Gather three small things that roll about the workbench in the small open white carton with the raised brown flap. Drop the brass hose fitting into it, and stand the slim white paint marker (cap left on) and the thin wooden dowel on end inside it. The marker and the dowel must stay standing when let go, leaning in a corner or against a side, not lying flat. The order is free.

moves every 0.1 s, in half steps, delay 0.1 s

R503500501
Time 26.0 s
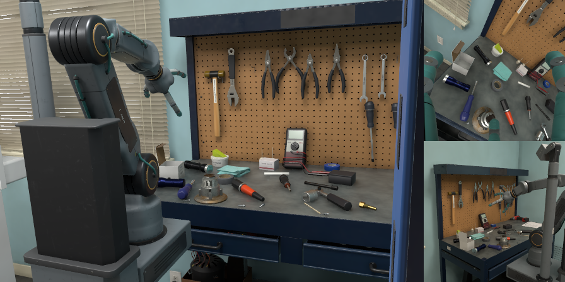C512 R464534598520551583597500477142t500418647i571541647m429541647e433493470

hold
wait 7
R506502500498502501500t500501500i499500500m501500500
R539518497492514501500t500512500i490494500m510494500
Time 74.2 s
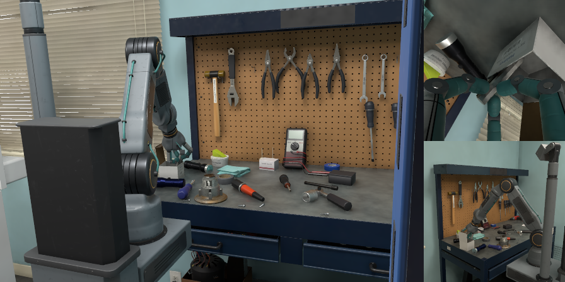C512 R463607661515583554401510511013t500484633i511506631m486508633e449500572

Rt500496500i503502499m497502500
Rt500494500i505502500m495503500
Ri507503501
Ri505503502
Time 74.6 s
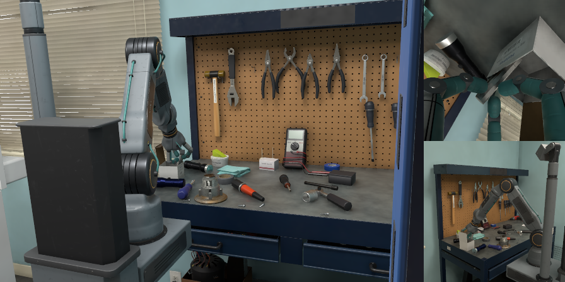C512 R463607662515583554401510511019t500481633i513508631m484509633e449500572

Ri504502502
hold
hold
Ri501501500
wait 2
R508488487
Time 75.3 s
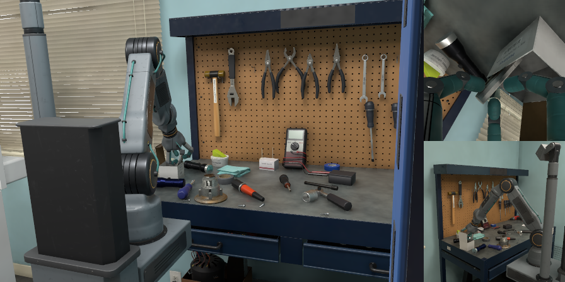C512 R463607662515583554401510511028t500478633i519511633m481511633e449500572

R514478472
R521466457
R524456445
R522438442501500497500
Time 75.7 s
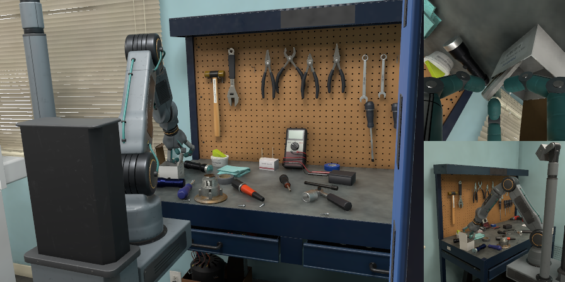C512 R465604657515583554401510511028t500478633i519511633m481511633e450497569

R517420439503498495500t500494500i505503500m495503500
R507408445503496490500t500491500i508504500m492505500
R499406454505494490500i507504500
R494412464505494490500
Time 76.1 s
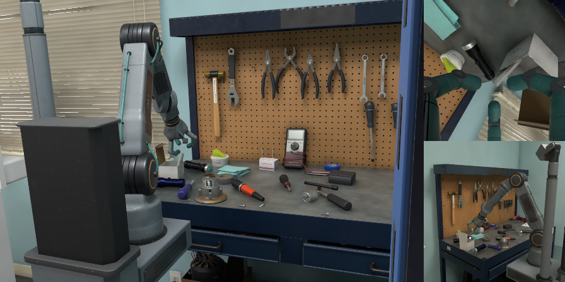C512 R467591648517582555401513510040t500471633i524514633m476514633e450490556

R495424472505494490500
R496448482
hold
hold
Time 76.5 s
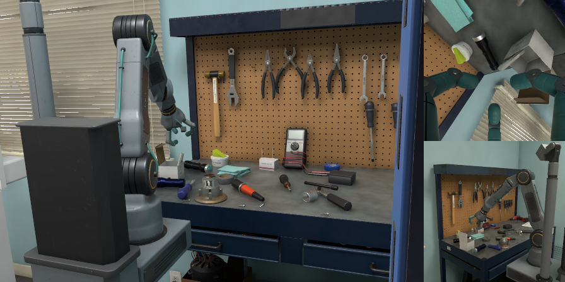C512 R466580644519579558402518507046t500469633i527515633m473516633e448486545

hold
hold
hold
hold
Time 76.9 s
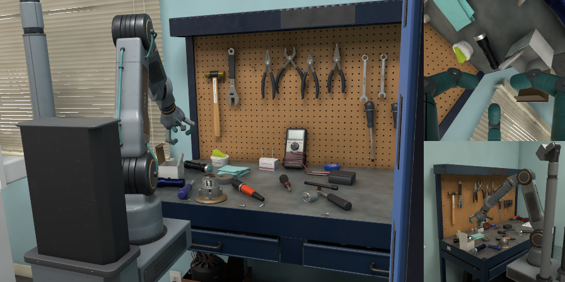C512 R466580644519579558402518507046t500469633i527515633m473516633e447485543

hold
hold
hold
hold
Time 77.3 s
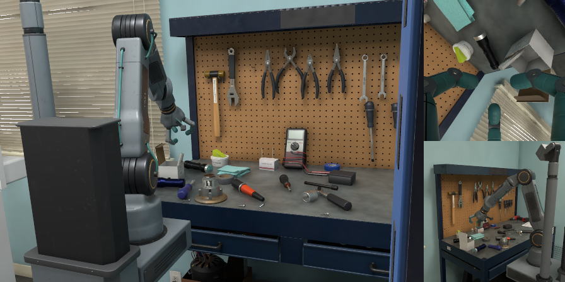C512 R466580644519579558402518507046t500469633i527515633m473516633e447485543

done
